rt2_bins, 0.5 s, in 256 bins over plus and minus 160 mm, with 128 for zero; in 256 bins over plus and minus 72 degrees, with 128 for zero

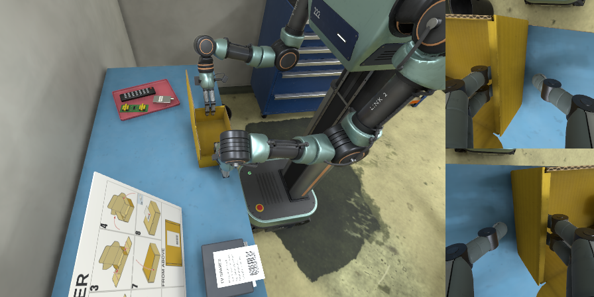R 420 -119 48, -1 42 -91, -3 91 42, 34, tips 0 -24 145, 12 27 147, -12 27 147. L 413 135 48, 1 -42 -91, -3 91 -42, 34, tips 0 24 146, 12 -27 147, -12 -27 147. Base. Camera 516 517 662, -15 -57 -81, -98 18 6

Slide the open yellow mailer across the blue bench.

0 159 139 128 128 128 123 220 128 128 128 128 126 127 128 125 127 169 138 128 128 128 123 220 128 128 128 128 130 127 128 131 127 128 128 128
